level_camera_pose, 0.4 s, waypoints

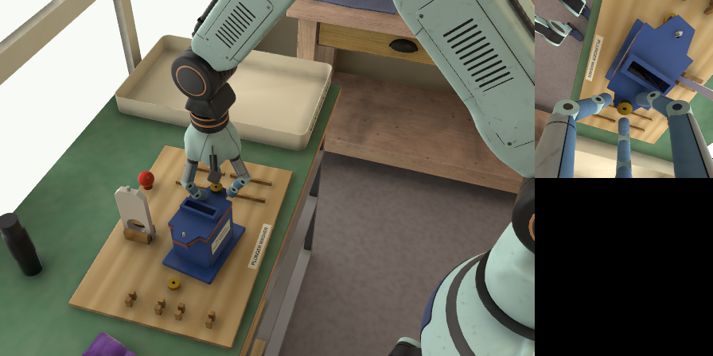R -83 690 644, 1 100 1, -92 0 40, 40, tips 0 -28 146, 24 14 146, -24 14 146. Base. Camera 814, 1 72 69, 100 -1 0
R479672411501600501408500540040t500500500i500500500m500500500 B500500500

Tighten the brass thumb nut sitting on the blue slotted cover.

R479669411501600501408500540042t500499500i500500501m499500500
